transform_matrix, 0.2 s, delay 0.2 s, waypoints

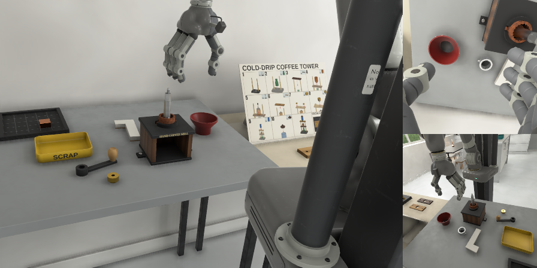R 568 215 225, 1 1 -100, -39 92 1, 102, tips 0 -64 176, 30 61 178, 0 61 178, -30 61 178. Camera -400 409 491, 88 -21 -43, -19 -98 9
matrix: -0.920 -0.392 0.005 0.568 -0.392 0.920 0.010 0.215 -0.008 0.007 -1.000 0.225; gripper: 0.102; thumb: 0.000 -0.064 0.176; index: 0.030 0.061 0.178; middle: 0.000 0.061 0.178; ring: -0.030 0.061 0.178

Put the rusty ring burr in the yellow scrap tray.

matrix: -0.961 -0.278 -0.001 0.498 -0.278 0.961 -0.003 0.285 0.002 -0.003 -1.000 0.244; gripper: 0.103; middle: 0.000 0.062 0.178
